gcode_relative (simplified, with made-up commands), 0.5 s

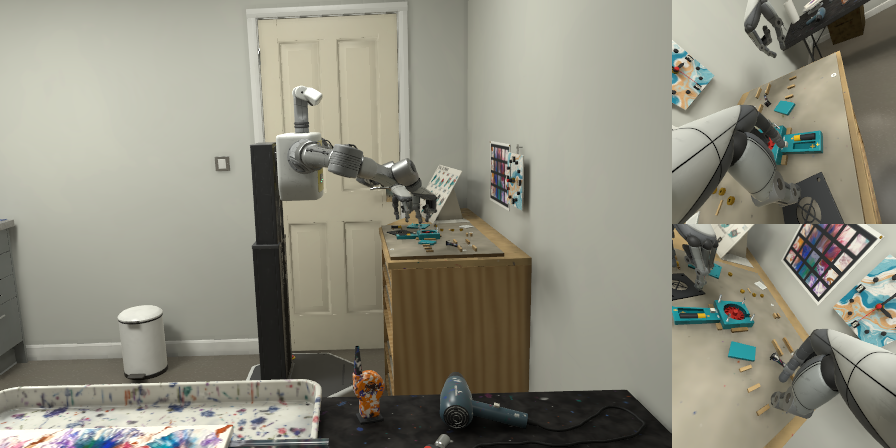R 547 -247 1024, 0 0 -100, 81 59 0, 7, tips 16 34 134, 17 68 135, 7 47 80, -11 44 71. L 480 63 977, 1 2 -100, -54 84 1, 38, tips 12 -14 134, 16 -89 135, 7 -47 80, -11 -43 71. Base. Camera 313 -2492 1437, -5 98 -18, 100 4 -4

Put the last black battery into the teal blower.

T2 G91 G1 X-6.5 Y66.2 Z-0.2 A-0.1 B0.2 C-53.3 S38.3
